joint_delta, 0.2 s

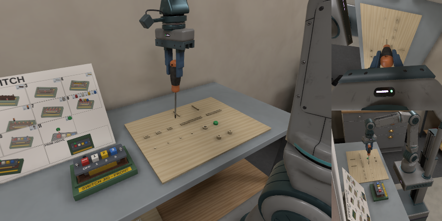R joints -19 1 -18 100 0 78 -104, 466 4 1105, 1 0 -100, 97 24 1, 31. Torso joints 431. Camera 14 280 1270, 77 -41 -49, -49 -87 -4

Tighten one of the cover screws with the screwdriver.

R466494543506498500392491
